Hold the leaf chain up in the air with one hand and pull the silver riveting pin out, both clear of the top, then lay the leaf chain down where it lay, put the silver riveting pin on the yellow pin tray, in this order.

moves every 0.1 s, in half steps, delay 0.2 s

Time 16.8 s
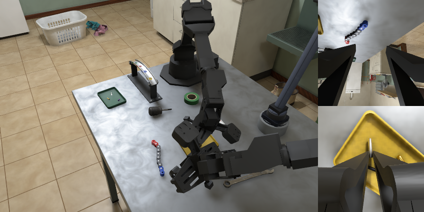C540 R527672403482598510546500589013 L508648361453572550427499432041

hold
hold
R503462492494500498500
R504426491491500499500
R499396509
R493372529491500499537
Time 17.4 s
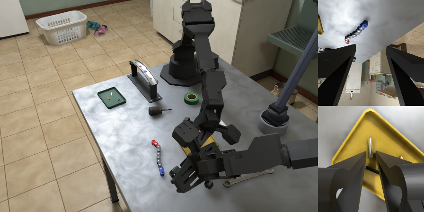C540 R527671403482598511547499588013 L508648361453572550427499432041

R487366549
R482374565496500499500
R477386561
R477402554
R483430537
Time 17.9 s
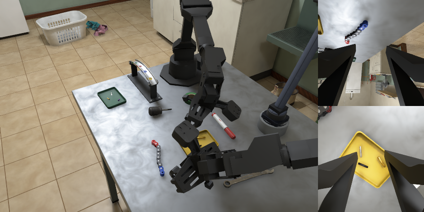C540 R525651412482598509546500589045 L508648361453572550427499432041

hold
hold
hold
hold
R497476501
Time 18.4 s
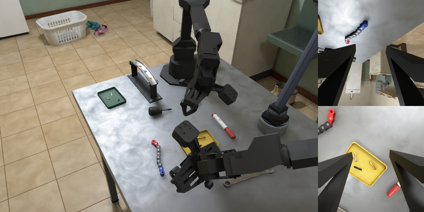C540 R523645417482598510547500588050 L508648361453572550427499432041

hold
hold
hold
hold
hold
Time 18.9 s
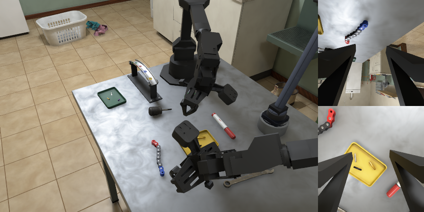C540 R523645417482598510546500589050 L508648361453572550427499432041

hold
hold
hold
hold
hold
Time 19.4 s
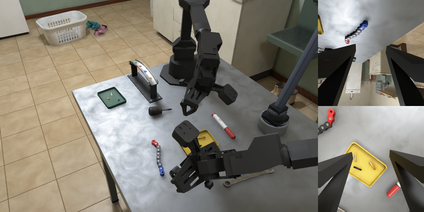C540 R523645417482598510546500589050 L508648361453572550427499432041

done
